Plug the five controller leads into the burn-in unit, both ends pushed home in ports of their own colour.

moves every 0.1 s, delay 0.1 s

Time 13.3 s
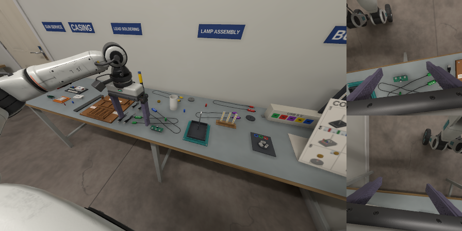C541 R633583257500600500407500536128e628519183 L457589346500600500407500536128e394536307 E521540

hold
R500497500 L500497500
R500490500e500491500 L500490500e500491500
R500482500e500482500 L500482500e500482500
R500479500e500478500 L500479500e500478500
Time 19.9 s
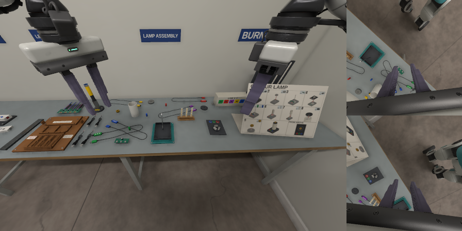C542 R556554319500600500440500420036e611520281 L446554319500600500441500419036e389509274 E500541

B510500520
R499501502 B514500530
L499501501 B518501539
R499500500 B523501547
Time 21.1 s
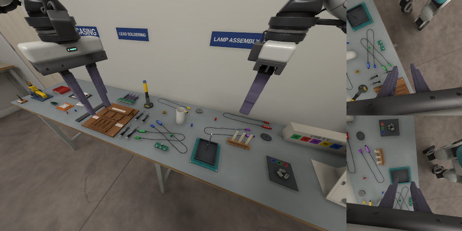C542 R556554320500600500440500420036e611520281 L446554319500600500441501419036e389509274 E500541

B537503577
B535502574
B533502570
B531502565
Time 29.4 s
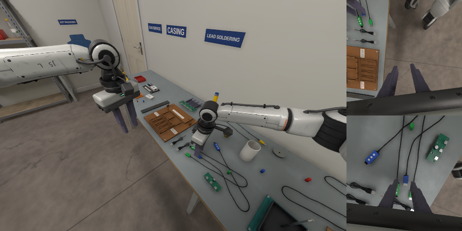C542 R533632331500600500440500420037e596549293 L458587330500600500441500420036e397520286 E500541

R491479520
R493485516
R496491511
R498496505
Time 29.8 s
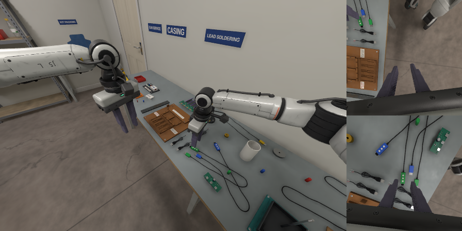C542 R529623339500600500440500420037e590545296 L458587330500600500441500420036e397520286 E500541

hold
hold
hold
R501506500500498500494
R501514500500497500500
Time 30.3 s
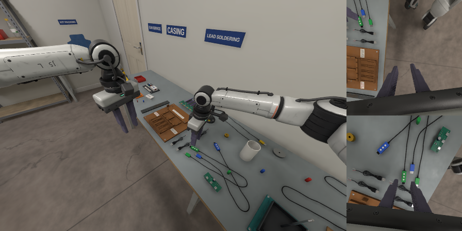C542 R529623340500600500440500420037e590545296 L458587330500600500441500420036e397520286 E500541

R501524500500496500500e498508500
R500530501501495500500
R500530501
R500527500500498500500
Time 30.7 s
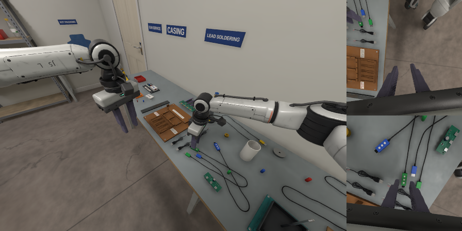C542 R529633340501600500445501416031e588550296 L458587330500600500441500420036e397520286 E500541

R501519500
R500510500
R500504500
hold
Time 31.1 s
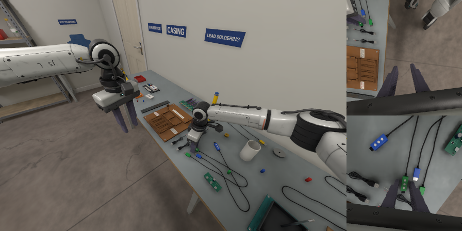C542 R529640340500600500446500416031e587553296 L458587330500600500441500420036e397520286 E500541

hold
R500502500500500500470
hold
hold
hold
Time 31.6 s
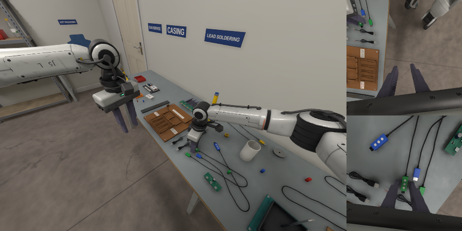C541 R529640340500600500446500416016e587553296 L458587330500600500441500420036e397520286 E500541

hold
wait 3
R502498500
R503491499
R507478496
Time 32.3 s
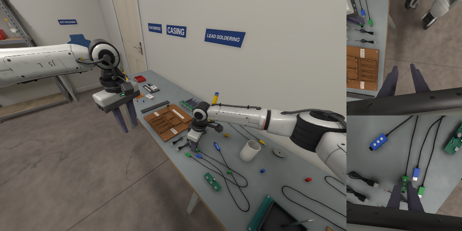C542 R530639339500600500446500416016e588552296 L458587330500600500441500420036e397520286 E500541

R512467492 L503500500
R520457487e528475490 L512501500
R527452481e534471485 L524503500
R532451476 L539506499
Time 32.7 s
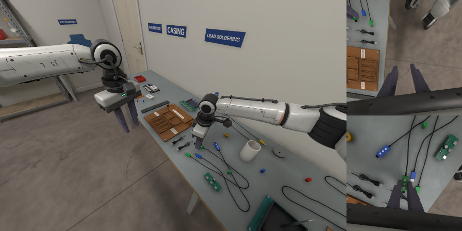C542 R537624335500600501446501416016e600542292 L461587330500600500441500420036e401520288 E500541

R535453473 L552508499
R536456469 L560509500
R536460464 L564509500
R532466457 L565509500
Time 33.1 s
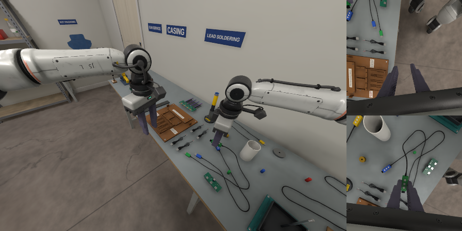C542 R551604323500600501446501416016e617534279 L484591330500600499441499420036e421521297 E500541

R527472452 L564510500e556503510
R520481451 L557516499
R514488455 L547523500
R507494467 L533533501
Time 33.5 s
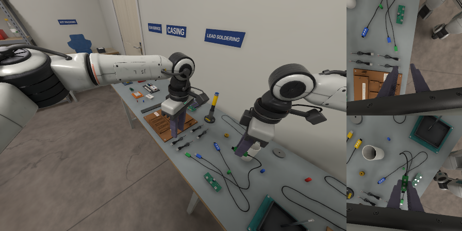C542 R561594305500600501446501416016e626532267 L508596330499600499441499420036e440523301 E500541

R503498479 L520541501
R500500490 L511544501
L507541501
L504531500
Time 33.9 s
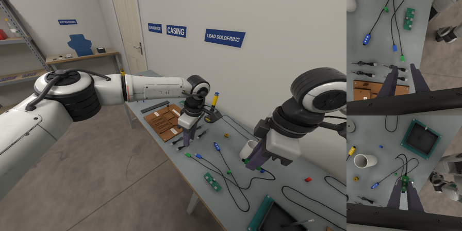C542 R563592295500600500446501416016e630532261 L519614330500600499441499420036e452535301 E500541

L502520500
L501509500
hold
hold
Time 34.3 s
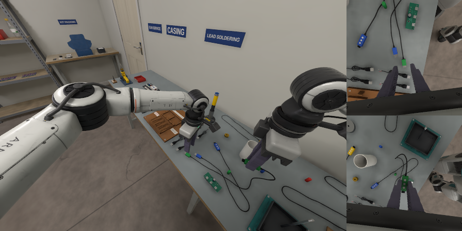C542 R563592295500600500446500416016e630532261 L520622330500600500441500420036e453538301 E500541

hold
L500506501501500500494
L501514501
L501525500
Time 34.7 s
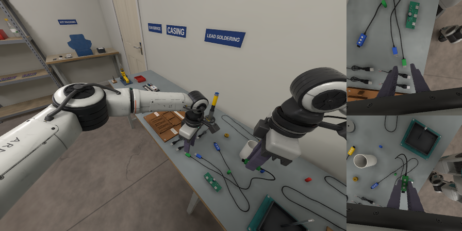C542 R563592295500600500446500416016e630532261 L520625330500600501441500420036e453540301 E500541

L501532500
L500532500
L500528500
L501520500
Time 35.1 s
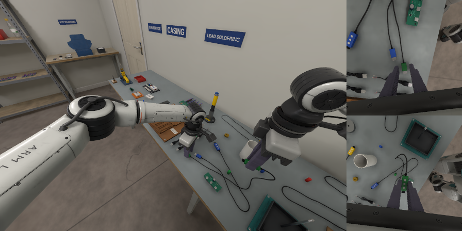C542 R563592295500600500446500416016e630532261 L520637330500600500441500420030e455546300 E500541

L500511500
L500504501
L500503501500500500470
hold
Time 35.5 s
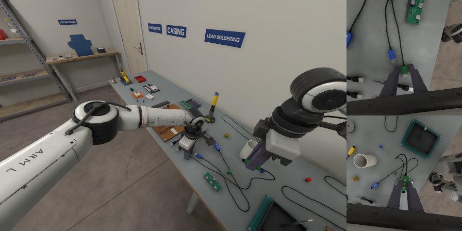C541 R563592295500600500446500416016e630532261 L521640330500600500440500420030e456549300 E500541

hold
L499503500
hold
hold
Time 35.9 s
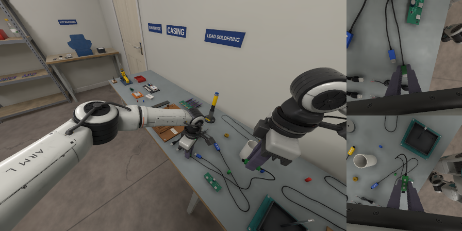C542 R563592295500600500446500416016e630532261 L521640330500600500440500420014e456549300 E500541

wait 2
R501493499e501493497 L500502500
R503484497e502491495 L500501500
R504471494 L500494499
R506461492 L501484498
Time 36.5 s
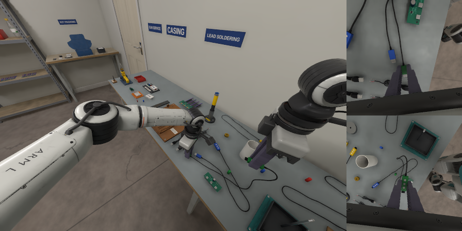C542 R564587294500600500446500416016e630530260 L521640330500600500440500420014e456549300 E500541

R507455491500501500500 L504468496
R507454491 L507454493
R506461492499502500500 L511444491
R505470493499503500500 L513438489
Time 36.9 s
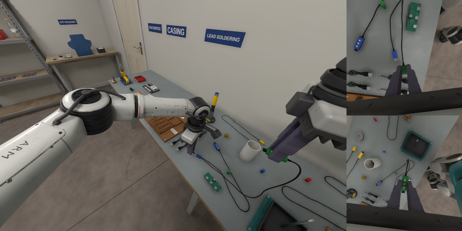C542 R567566290500600501445500417016e630524257 L524621327500600501441501420014e455538301 E500541

R504479495499503500500 L514435488499501500500
R503484496500504500500 L513434488499502500500
R503487496500505500500 L510434490499503500500
R503487496500505500500 L508434492500504500500e509464490
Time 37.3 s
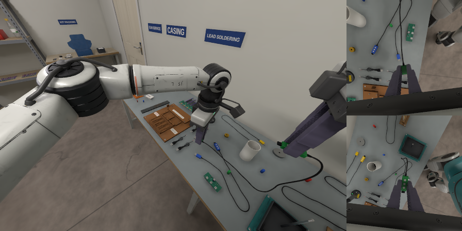C542 R569558287499600500440500420016e630522256 L529592323500600500438500421014e457523299 E500541

R504487498500505500500e500493496 L506434494500507500500
R506486501500506500500 L502434496500510500500
R513484509500510500500e500491494 L493437500500515500500
R521482519500513500500e500486490 L483440504500521501500
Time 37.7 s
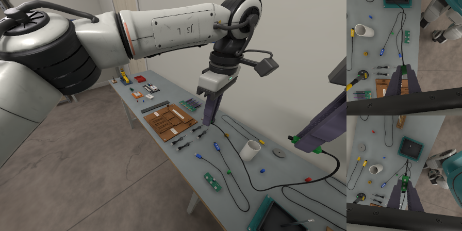C542 R572551289499600500431500427016e630519254 L529563321501600501427501432014e460509294 E500541

R531479531500517499500e498479488 L471444508500528501500
R538477541500521499500e495476492 L463447509499532500500e482473490
R542476546500523499500e491475498 L461451510499533500500e482469486
R543476547501524499500e487474504 L463455510500531501500e487472485
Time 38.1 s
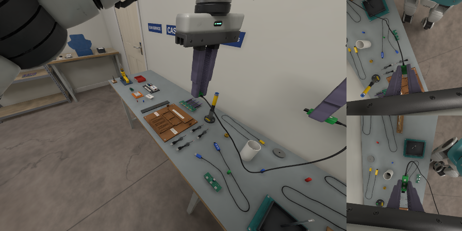C542 R588542305499600499413498451016e628509251 L515539324501600500404501471014e453497289 E500541

R544476547502524499500e482474510 L471465508500525501500e493481488
R544477547501524498500e477475517 L480476506500518500500e497488491
R541478545501522498500e473477523 L489488504500510501500e499493494
R535481540501519498500e470480526 L496496502e501497496
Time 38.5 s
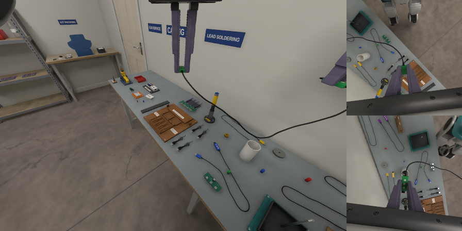C542 R606531324499600499401499484016e618498259 L505528327501600500400501499014e451491285 E500541

R526486529501515499500e473486522 L500500500e501498498
R516491519501509499500e480492516 L501500500500500500500e499500498
R507496510501504498500e489496508 Le499500500
Re497499502
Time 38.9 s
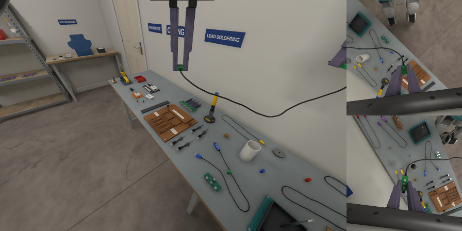C542 R614527333500600500400500500016e609494266 L505528327500600500400500500014e451490284 E500541

hold
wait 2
R500500500
hold
B494500506
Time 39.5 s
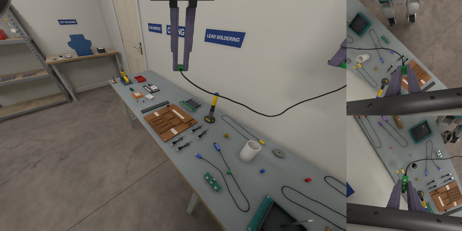C542 R614527333500600501400500500016e609494266 L505528327500600500400500500014e452490284 E500541

B484500517
L499499498 B472499530
R498498498501500500500 L498498497 B462499542
L498499498 B452498552
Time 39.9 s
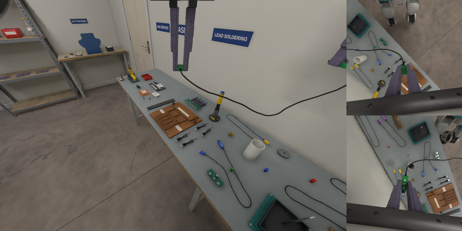C542 R614527333500600500400500500016e609494266 L505528327500600499400500500014e451490284 E500541

R499499500 B445497560
B440496566
B437496569
R500500500 B436496570
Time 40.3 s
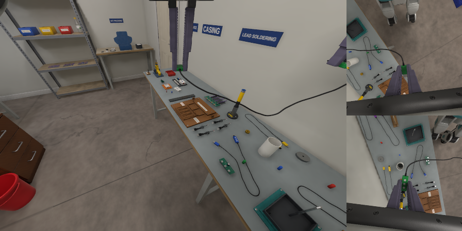C542 R614527334500600501400500500016e610494267 L505528327500600500400500500014e453490289 E500541

B437496568
B442496564
B448497557
B456498548
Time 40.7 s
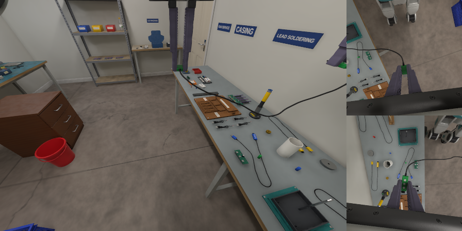C541 R614527334500600501400500500016e610494267 L505528327500600500400500500014e453490289 E500541

B466499538
R501501500 B477499526
R502502501 L501501502 B488500513
R503502501 L502501502 B494500500
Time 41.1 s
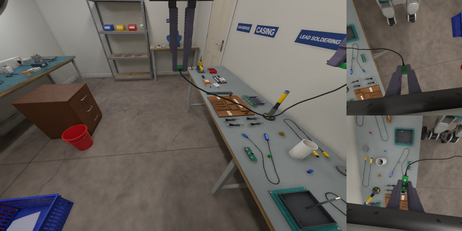C541 R614527334501600501400501500016e610494267 L505528327500600500400500500014e451490286 E500541

B491500488
B481500477
R501498496 B469501467
L502498496 B459502458
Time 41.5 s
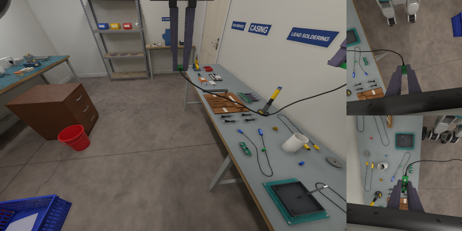C542 R614527333500600500400500500016e609494268 L505528327500600499400500500014e451490285 E500541

B450502449
L501499499501500500500 B444503441
R501500498 B440504435
R501499498 B436504431
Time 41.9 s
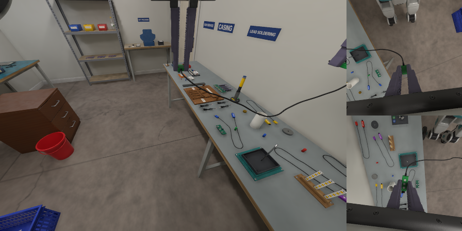C542 R614527333500600501400500500016e608494272 L506528327500600500400500500014e450490286 E500541

B434504429
B433504429
B434505430
B437504432
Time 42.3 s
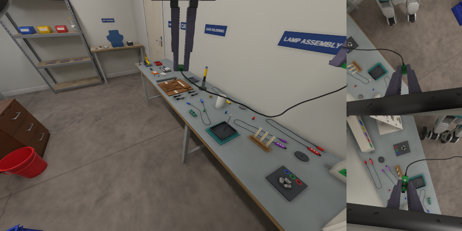C542 R615527333500600501400500500016e609494266 L506528327500600500400500500014e452490284 E500541

B442504436
B448503443
B454502451
R498500502 B462501460
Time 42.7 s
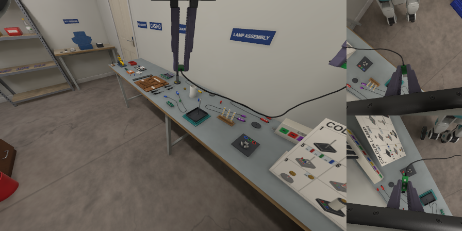C541 R615527333500600501400500500016e610494266 L506528327500600500400500500014e452490285 E500541

B472501469
L498501502 B482501480
R498501503 B492500491
B502500494
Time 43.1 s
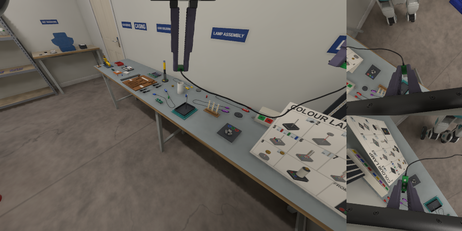C541 R614527333500600501400500500016e610494266 L505527327500600501400500500014e451490285 E500541

R499501502 B512500487
B522499476
R502501501 B531499465
B539498455
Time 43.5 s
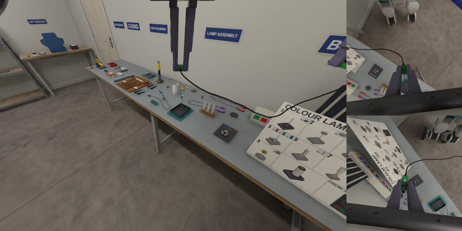C541 R614527333500600501400500500016e609494266 L505527327500600500400500500014e450490282 E500541

R501501500 L501501501 B546498446
B553497438
B558496432
L501500501 B562495427
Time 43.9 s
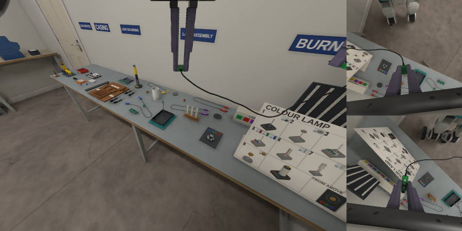C541 R615527333500600501400500500016e609494265 L506528327500600500400500500014e450490280 E500541

R502501500 B565495424
B566496422
L501500500 B566496423
B565495424
